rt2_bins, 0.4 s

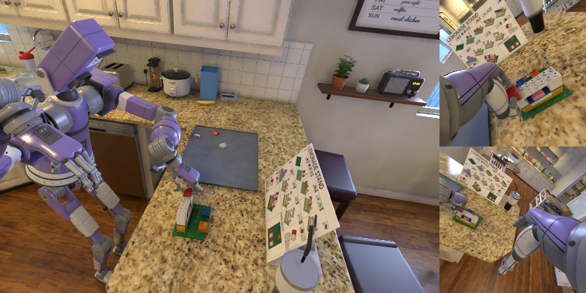R 381 -334 388, 0 0 -100, 100 0 0, 96, tips 15 -12 123, 21 106 124, 4 106 125, -13 107 122. L 563 -62 101, 1 -3 -100, -100 -8 0, 13, tips 18 -28 105, 17 -66 109, 6 -45 63, -11 -43 56. Base. Camera 782 -641 782, -15 80 -58, 97 24 8

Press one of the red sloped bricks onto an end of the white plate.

0 128 128 128 128 128 128 0 128 128 128 128 128 128 128 128 128 128 128 128 127 127 119 128 128 128 233 128 129 128 128 128 128 128 128 131 128 128 131 128 128 128
